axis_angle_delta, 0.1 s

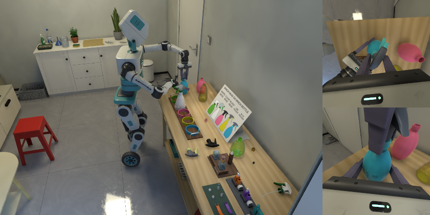R 549 78 55, 53 64 -56, 77 -64 0, 88. L 541 66 164, 1 0 -100, 93 37 1, 40. Base. Camera 439 -1979 1239, -5 82 -57, 100 5 -2

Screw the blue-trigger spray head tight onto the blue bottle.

right position: 0.0 0.0 0.0; rotation: -0.43 0.39 -0.81 0.1; gripper: 8.2
left position: 0.0 0.0 0.0; rotation: 0.29 0.96 0.00 0.5; gripper: 3.2
base: 0.0 0.0 0.0
